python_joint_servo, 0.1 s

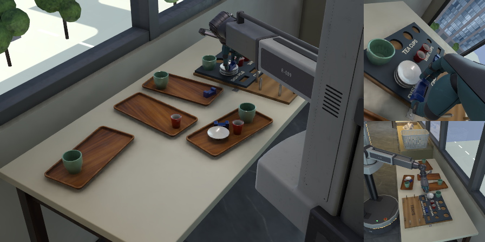R joints 7 84 181 -33 -66 66, 764 -178 915, 0 0 -100, 44 -90 0, 45, tips 15 16 122, 24 76 123, 6 76 123, -8 28 65, -17 31 56. Torso joints 680. Base. Camera -565 811 1755, 72 -42 -56, -51 -86 -2
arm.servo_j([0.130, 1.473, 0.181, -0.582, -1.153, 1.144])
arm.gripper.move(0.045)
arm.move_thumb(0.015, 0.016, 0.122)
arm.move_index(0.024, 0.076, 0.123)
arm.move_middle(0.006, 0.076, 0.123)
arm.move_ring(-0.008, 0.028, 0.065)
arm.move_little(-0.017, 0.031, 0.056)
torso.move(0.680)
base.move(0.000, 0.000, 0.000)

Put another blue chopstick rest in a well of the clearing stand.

arm.servo_j([0.213, 1.472, 0.200, -0.565, -1.108, 1.078])
arm.gripper.move(0.031)
arm.move_thumb(0.016, 0.031, 0.119)
arm.move_index(0.023, 0.069, 0.122)
arm.move_middle(0.006, 0.069, 0.122)
arm.move_ring(-0.009, 0.029, 0.064)
arm.move_little(-0.016, 0.030, 0.058)
